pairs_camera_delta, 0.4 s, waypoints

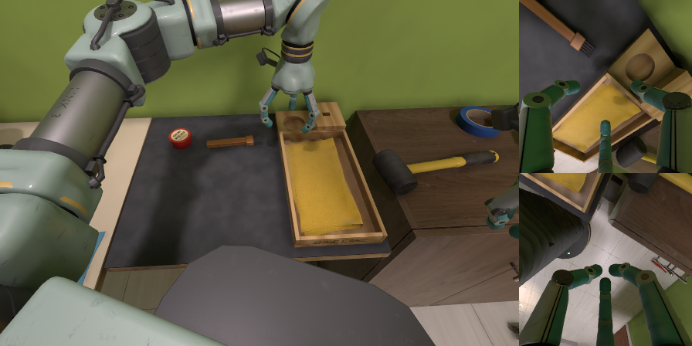R 338 65 344, -1 63 78, 100 -4 4, 13, tips 0 -14 146, 13 7 146, -13 7 146. L 70 -132 608, 0 63 78, 23 -75 61, 83, tips 0 50 147, 43 -25 146, -43 -25 147. Base. Head 19 50. Camera 1284, 0 -63 -77

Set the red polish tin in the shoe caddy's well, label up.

R: position x=+40 y=+18 z=-32 rotation rx=-0.3 ry=+0.2 rz=-0.1 grip=+1 thumb thumb_x=+0 thumb_y=-1 thumb_z=+0 index index_x=+0 index_y=+0 index_z=+0 middle middle_x=+0 middle_y=+0 middle_z=+0 | L: position x=-78 y=-5 z=+1 rotation rx=-0.4 ry=+38.9 rz=+47.9 grip=+1 thumb thumb_x=+0 thumb_y=+0 thumb_z=+0 index index_x=+0 index_y=+0 index_z=+0 middle middle_x=+0 middle_y=+0 middle_z=+0 | base forward=+0 left=+0 turn_left=+0.0
